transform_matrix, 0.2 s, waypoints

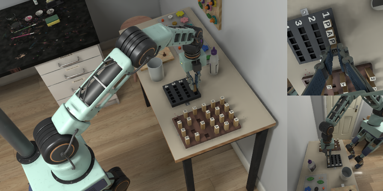R 626 120 64, -1 0 -100, 96 -27 -1, 13. Base. Camera 94 -621 1126, 23 60 -76, 83 -54 -17
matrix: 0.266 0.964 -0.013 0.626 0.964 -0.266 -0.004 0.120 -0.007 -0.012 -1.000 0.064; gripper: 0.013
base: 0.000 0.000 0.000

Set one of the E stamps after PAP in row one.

matrix: 0.266 0.964 -0.012 0.626 0.964 -0.266 -0.004 0.120 -0.007 -0.011 -1.000 0.058; gripper: 0.007
